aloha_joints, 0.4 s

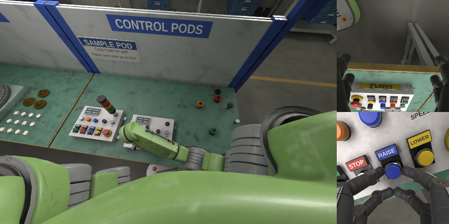R joints -60 -18 47 82 122 146 -51, 261 116 72, 0 0 -100, -61 -79 0, 25, tips 19 -20 147, 18 21 147, -18 8 143, -18 -6 143. L joints 91 -12 56 70 96 -165 -113, 151 576 124, 31 -9 -95, 28 96 0, 126, tips 18 74 147, 18 -74 147, -18 -74 147, -18 74 147. Torso joints 746. Base. Head -10 62. Camera 94 -9 773, 46 -8 -88, -18 -98 0
[1.592, -0.218, 0.982, 1.227, 1.668, -2.873, -1.976, 1.00, 0.018, 0.074, 0.147, 0.018, -0.074, 0.147, -0.018, -0.074, 0.147, -0.018, 0.074, 0.147, -1.044, -0.309, 0.828, 1.431, 2.122, 2.547, -0.886, 0.20, 0.019, -0.020, 0.147, 0.018, 0.021, 0.147, -0.018, 0.008, 0.143, -0.018, -0.006, 0.143, 0.746, 0.000, 0.000, 0.000, -0.176, 1.082]

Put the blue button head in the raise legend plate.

[1.592, -0.218, 0.982, 1.227, 1.668, -2.873, -1.976, 1.00, 0.018, 0.074, 0.147, 0.018, -0.074, 0.147, -0.018, -0.074, 0.147, -0.018, 0.074, 0.147, -1.044, -0.320, 0.860, 1.424, 2.100, 2.577, -0.909, 0.25, 0.019, -0.023, 0.146, 0.018, 0.025, 0.146, -0.018, 0.015, 0.144, -0.018, -0.013, 0.143, 0.746, 0.000, 0.000, 0.000, -0.175, 1.082]
